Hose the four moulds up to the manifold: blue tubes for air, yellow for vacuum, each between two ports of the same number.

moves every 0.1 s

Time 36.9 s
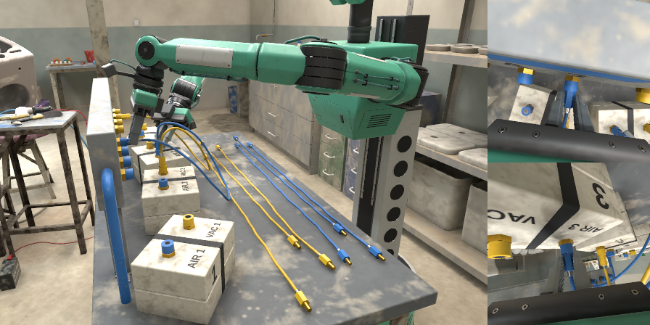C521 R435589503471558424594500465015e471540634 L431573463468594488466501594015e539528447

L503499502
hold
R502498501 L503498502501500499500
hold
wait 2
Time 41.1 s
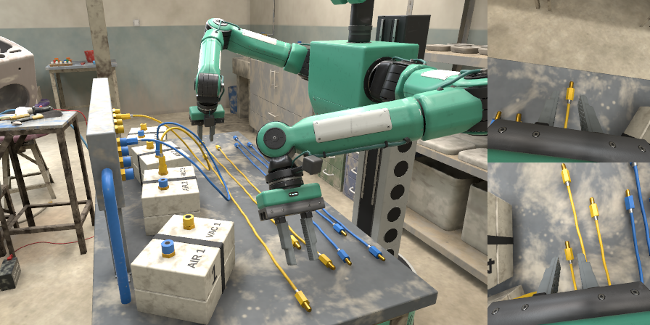C521 R464603562489594533595500530028e475517630 L523604385518582446405501469031e605539412

hold
L500499501500500500500
hold
L501499501
R500506502 L501504498
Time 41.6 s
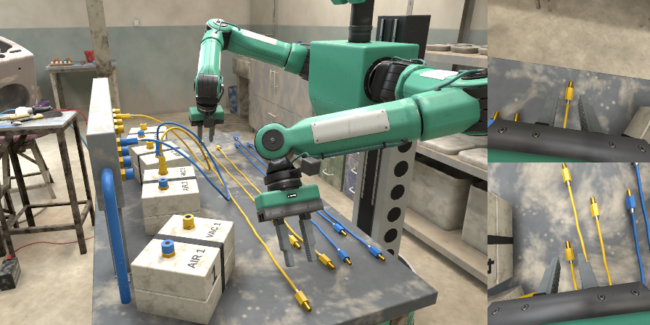C521 R464604562489594533595500530028e475518630 L523604385519582446405501469031e604539412

R499514503 L501512495500500501500
R499523503 L501520492
R499528503 L501525490
R499526503 L501524493
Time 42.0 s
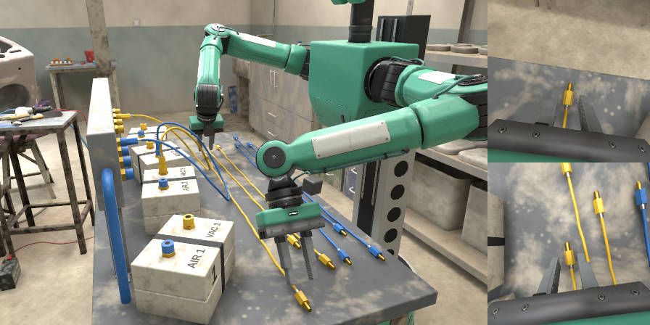C521 R463613563489594533595500530028e473523629 L523613381518582446405500468031e603542412

R500520502 L501519498
R501513502 L501512501
R501507502 L501507501
R501504501500500499500 L500502501
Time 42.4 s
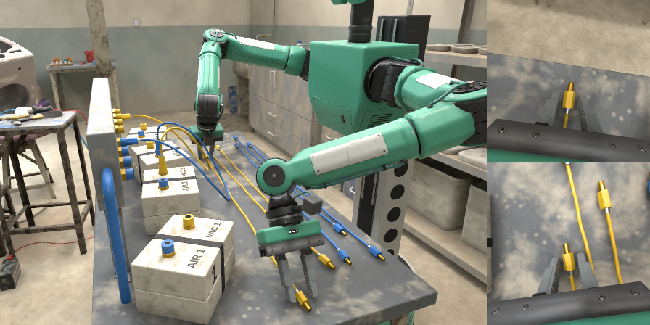C521 R463620563489594533595500530028e472527628 L523619380518582446405500468031e602544412

hold
hold
R500500501499500500472 L500499501500500500469
hold
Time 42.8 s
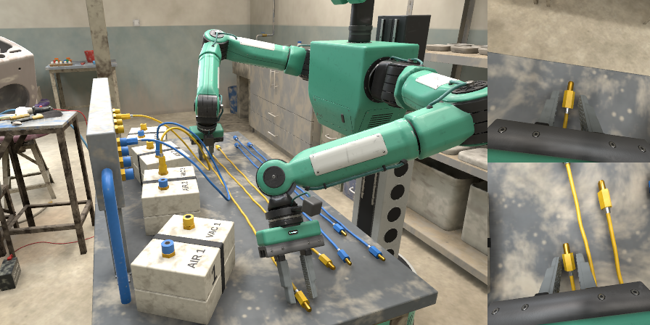C521 R463620563490594533595500530016e472527628 L523620380518582446405500469025e602544412

R501500501500500500500
hold
hold
hold
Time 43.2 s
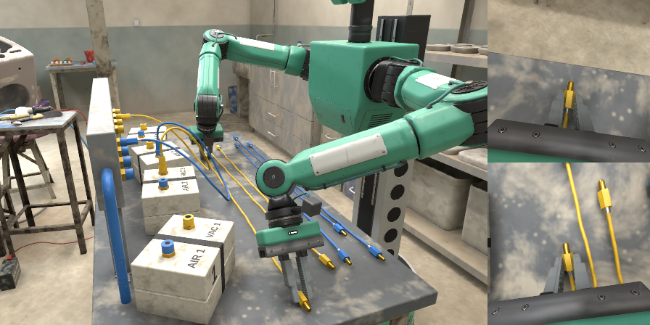C521 R463620563490594533595500530015e472527628 L523620380518582446405500469015e602544412

R506496503e501496500 L507494504
R512491504e502492501 L513488508
R518484505 L517480512500500501500
R521479506500498500500 L517474518501499502500
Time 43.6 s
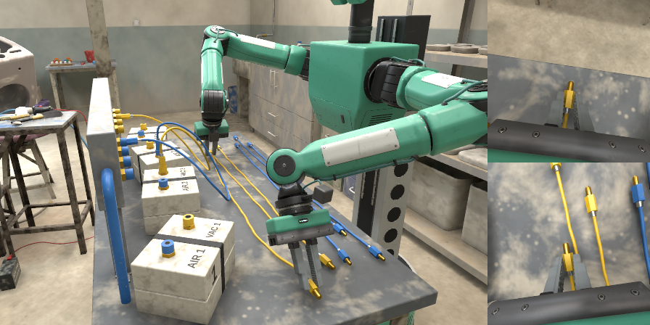C521 R468616565490594533595500530015e473524629 L529614384517582446405499468015e608544412

R518476505500492500500 L509469527504497504500e516493500
R512475502500488500500 L498465534506495507500e505489501
R505478499500486500500 L487464538508493509500
R500482499500485500500 L483465539509493509500
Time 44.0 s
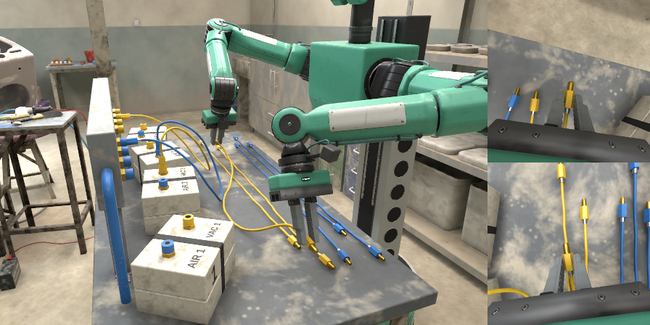C521 R473606565483594531588500548015e475517632 L527599399511589456408492461015e613540412

R498483498500484500500 L481466539509493510500
R498483497500484500500 L481466539508493510500
R499482497500485500500 L482465539508493510500
R499482498500485500500e503490505 L481465539509493510500
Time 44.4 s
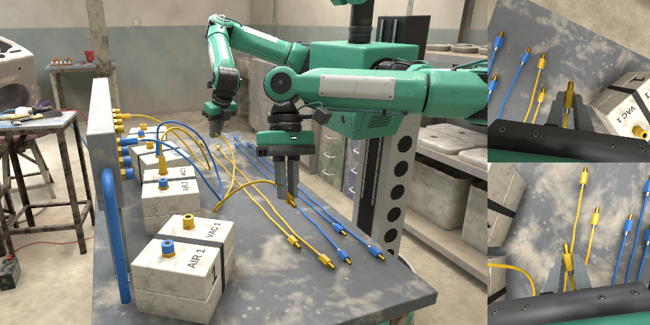C521 R472598563477594526574500567015e477514634 L518584416501595468415484449015e609536413

R499483498500484500500e503491506 L480467539509494510500
R499484497500484500500e503492506 L478469540509494510500
R499483497500485500500e503493507 L475473542509493511500
R498483497499485500500e503494508 L473476542509493511500
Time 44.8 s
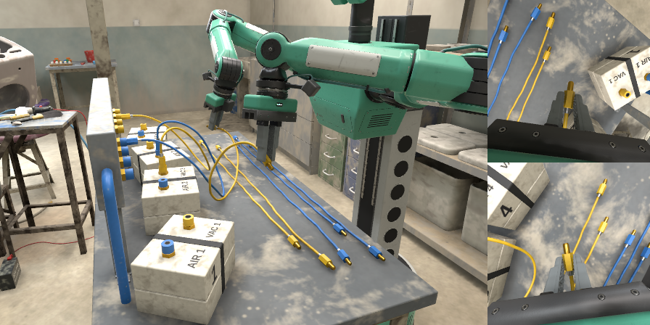C521 R471591561472594520556499583015e478509637 L508572433489597481424479439015e603531414

R499483498499484500500 L470480543509493511500
R499483497500484500500 L467485544510493511500
R499483497500485500500 L466491543509493511500e474493506
R499483497500485500500 L465494542509493511500e473494507
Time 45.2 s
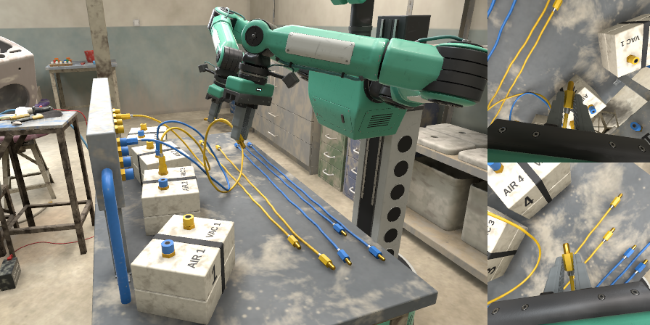C521 R470584560468594512534500594015e480507641 L493566452474596492435477428015e592528416

R500482497500484500500 L464496542509494511500e470498508
R500483497500484500500 L463498541509494510500e469499509
R499483497500485500500 L462499541508494510500e469499510
R499483497500485500500 L462499541508493511500e469500511
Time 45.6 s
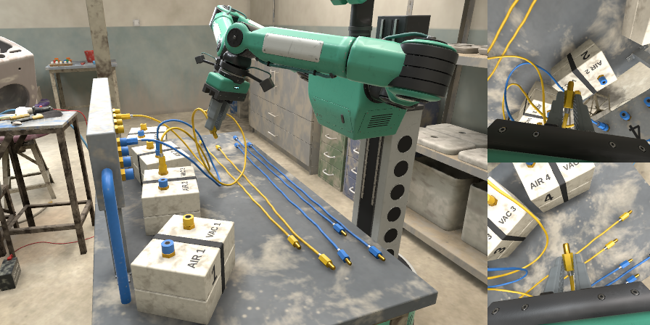C521 R469577558466594504511499599015e481505645 L477566470461592502446478419015e579526420

R498483497499484500500 L463499541509493511500e469502512
R496482497499484500500 L464498540509494511500e469503513
R489481497500485500500 L463498540508494511500e468503515
R481480496500485500500 L463498540508493511500
